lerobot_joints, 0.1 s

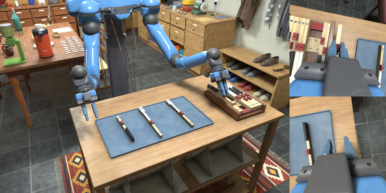R joints 22 33 100 14 -98 -17, 653 -394 128, 61 1 -79, 2 -100 0, 34. L joints 11 46 75 8 -84 -10, 772 318 129, 62 -2 -78, -2 -100 0, 12. Torso joints 546. Base. Camera 1559 -524 775, -78 35 -52, 43 90 -2
{"right_j1.pos": 22.1, "right_j2.pos": 33.0, "right_j3.pos": 100.2, "right_j4.pos": 14.0, "right_j5.pos": -98.2, "right_j6.pos": -16.7, "right_grip.pos": 37, "left_j1.pos": 10.7, "left_j2.pos": 45.7, "left_j3.pos": 75.1, "left_j4.pos": 7.5, "left_j5.pos": -83.9, "left_j6.pos": -10.3, "left_grip.pos": 13, "t1.pos": 545.8, "forward.pos": 0.0, "left.pos": 0.0, "turn_left.pos": 0.0}

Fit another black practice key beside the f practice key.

{"right_j1.pos": 22.0, "right_j2.pos": 33.0, "right_j3.pos": 100.2, "right_j4.pos": 14.0, "right_j5.pos": -98.3, "right_j6.pos": -16.7, "right_grip.pos": 37, "left_j1.pos": 15.3, "left_j2.pos": 49.0, "left_j3.pos": 68.0, "left_j4.pos": 10.3, "left_j5.pos": -80.6, "left_j6.pos": -14.8, "left_grip.pos": 0, "t1.pos": 545.8, "forward.pos": 0.0, "left.pos": 0.0, "turn_left.pos": 0.0}
